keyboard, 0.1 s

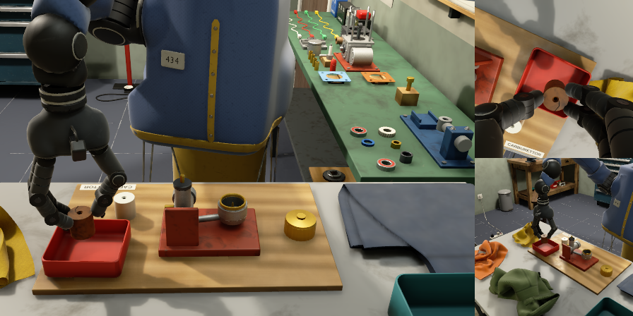R -230 456 630, 0 100 0, -92 0 -39, 28, tips 0 -26 176, 15 25 178, -15 25 178. Camera 563, 2 49 87, 100 -3 0

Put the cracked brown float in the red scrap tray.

> d1 f4 x15
